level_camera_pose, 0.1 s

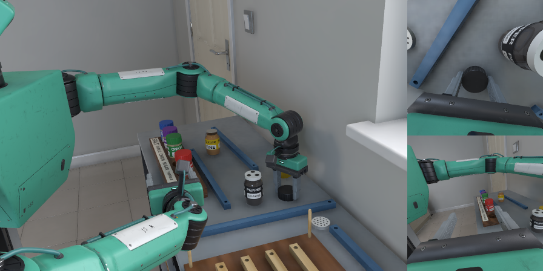R -117 439 832, -21 1 98, 98 0 21, 84. L 191 621 1024, 1 100 1, -68 0 73, 52. Base. Camera 639, -3 38 92, 100 9 0
R471610458479501598598500521084 L548655506501600501432500573052 B500500500

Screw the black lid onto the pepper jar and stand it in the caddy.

L548654506501600501432500573042
